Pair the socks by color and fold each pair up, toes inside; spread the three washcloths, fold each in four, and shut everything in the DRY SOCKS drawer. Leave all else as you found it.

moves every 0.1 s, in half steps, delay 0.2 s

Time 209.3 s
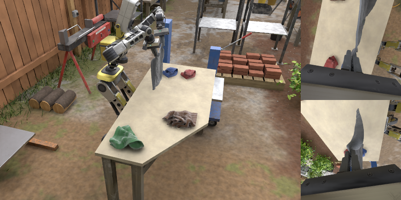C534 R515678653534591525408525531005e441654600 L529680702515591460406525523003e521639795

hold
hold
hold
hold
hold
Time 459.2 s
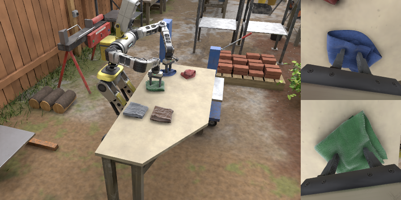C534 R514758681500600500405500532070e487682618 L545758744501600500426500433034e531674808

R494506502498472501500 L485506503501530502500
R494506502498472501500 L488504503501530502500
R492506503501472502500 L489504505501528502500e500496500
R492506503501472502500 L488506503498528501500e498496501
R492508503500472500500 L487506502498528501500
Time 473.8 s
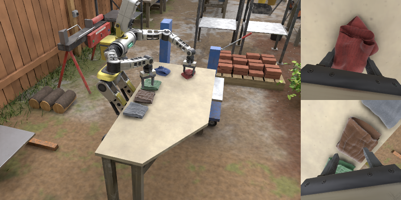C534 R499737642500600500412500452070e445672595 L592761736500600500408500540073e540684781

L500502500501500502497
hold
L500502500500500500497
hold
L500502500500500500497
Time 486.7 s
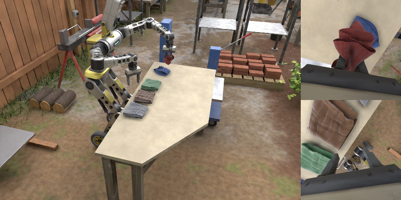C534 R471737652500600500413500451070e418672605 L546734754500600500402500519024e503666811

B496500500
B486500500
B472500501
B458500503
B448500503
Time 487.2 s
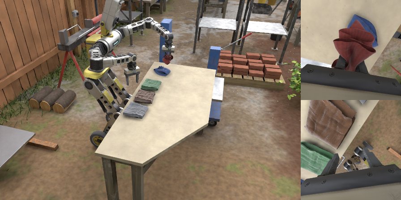C534 R469737653500600500413500451070e415672605 L543734755500600500402500519024e500666812

B442500503
B440500503
B442500504
B448499503
B459499502
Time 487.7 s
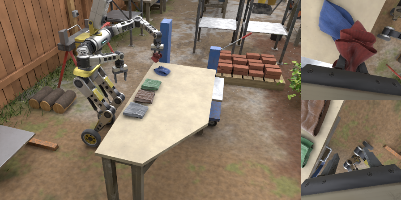C534 R443737662500600500413500450070e390672614 L516734765500600500402500518024e473667821

B472500502
B486500501
hold
hold
hold
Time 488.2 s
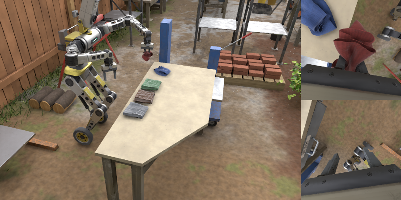C534 R424737668500600500414500450070e372672619 L497733772500600500401500517024e453666827

hold
hold
hold
hold
hold
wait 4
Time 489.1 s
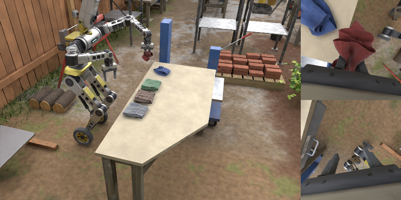C534 R425737668500600500414500450070e372672619 L497734771500600500401500517024e453666827

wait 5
R504504509499506496493
R511508521502512492500
R521514532503518486493
R528518539502524482500
R530522542501526480493
R535526542502526482500
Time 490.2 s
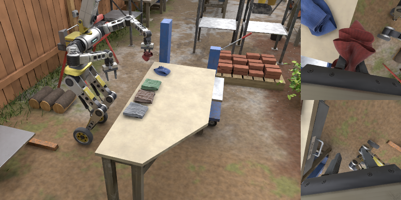C534 R428739673508600501409507459056e375672620 L497734771500600500401500517024e453666827

R536530541504526481493
R538530540503526479500
R541532540503526479493
R543534541504526481500e560518533
R550538544502526482495
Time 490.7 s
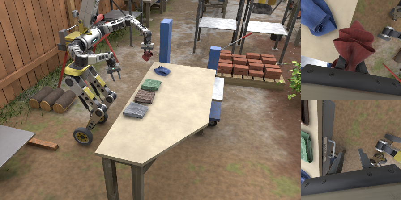C534 R437747684526597498405525482035e387675624 L497734771500600500401500517024e453666827

R557542544501526480500
R563548545503528479500
R563552542503528479500
R564552535503526479500
R561550527502526482500
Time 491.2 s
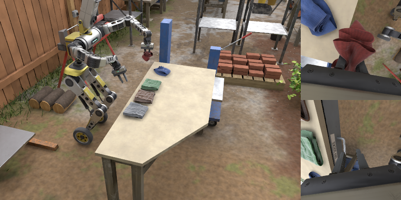C534 R452759696541591492409542506030e405683635 L497733771500600500401500517024e453667827

R552550514502522484500
R543548503501516487500
R534546494502508492500
R529544490
R521536491
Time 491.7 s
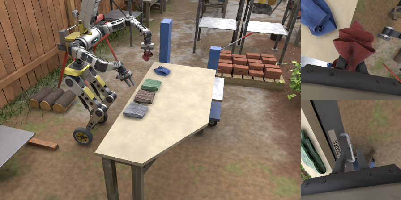C534 R466772701552584485419554523030e414696646 L497734771500600500401500517024e453667827

R513524494
R507512496
hold
hold
hold
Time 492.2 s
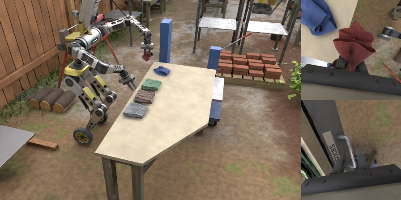C534 R471779699552584485420554524030e415701648 L497734771500600500401500517024e453667827

R506508498
R511518498e505502511
R514526496
R518528495
R516528495
R512520497
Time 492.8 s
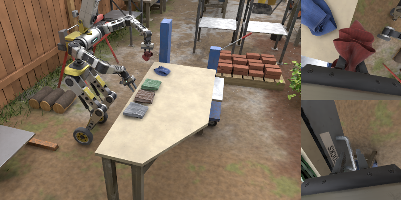C534 R473782698552584485420554524030e415702650 L497733771500600500401500517024e453666827

R508512497
R506508498
hold
hold
hold
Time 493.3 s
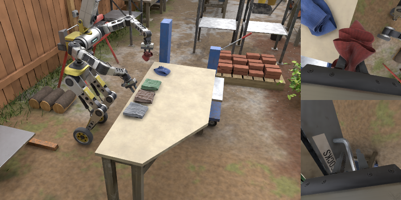C534 R476787697552584485420554524030e416705652 L497734771500600500401500517024e453666827

R500500500500500500470
hold
hold
hold
hold
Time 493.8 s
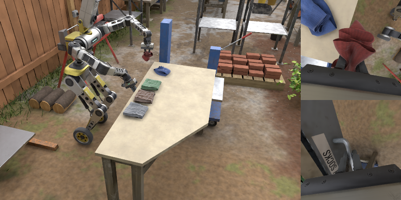C534 R476787697552584485419554524012e416705652 L497734771500600500401500517024e453666827

hold
R496500501
R494500502
R489500502
R483500504
R478500507
R474500508
R469500508499500503500
R466500510501500504500
R465500509502500506500
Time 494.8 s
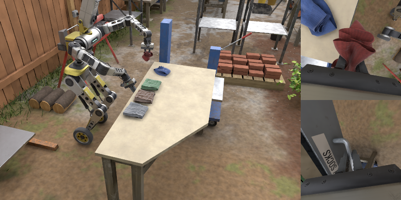C534 R473787698552584485420555524012e415705651 L498734771500600500401500517024e453666827

R466500510501500509500
R474500508
hold
hold
hold
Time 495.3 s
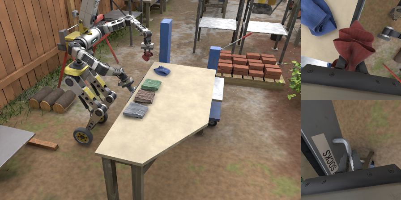C534 R467787700550585485418552524012e414705650 L497734771500600500401500517024e453666827

R480500506502500506500
R468500509502500511500
R457502511503500512500
R452502515503500512500
R444502517504500514500
R440502518504500517500
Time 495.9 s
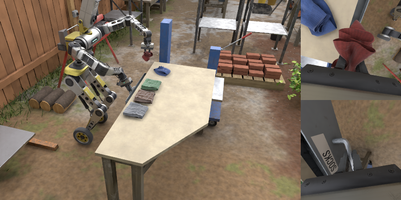C534 R463787701547587486416549525012e414705649 L497734771500600500401500517024e453666827

R438502519504500517500e499496496
R438502519505500516500
R438502519504500517500
R438502519505500518500
R440502518505500516500
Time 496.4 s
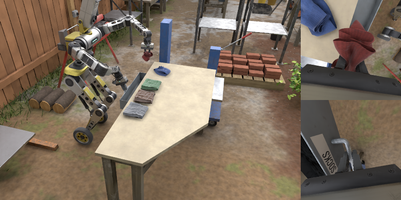C534 R450788705538592489412539526012e413705648 L497734771500600500401500517024e453667827

R444504517505500516500
R448504515504500514500
R452504515504500514500
R457504514503500512500
R464504511505500511500
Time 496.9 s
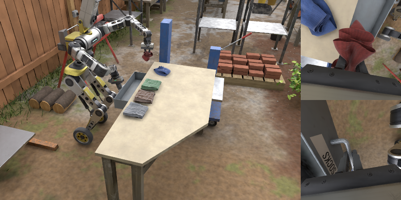C534 R438788708528596492408529527012e412707648 L497734771500600500401500517024e453667827

R474504508
hold
hold
hold
R480504506502500506500
